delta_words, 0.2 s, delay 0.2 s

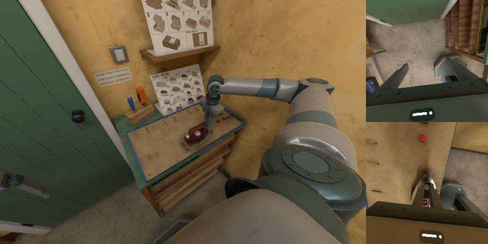R 146 522 505, 0 100 0, 55 0 -83, 16. L -533 478 90, 0 100 0, 83 0 56, 128. Base. Head -34 44. Camera 621, 0 70 71, 100 0 0

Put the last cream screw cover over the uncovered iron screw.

R down 1 open 15 L right 0 tipaway 0 B500500500
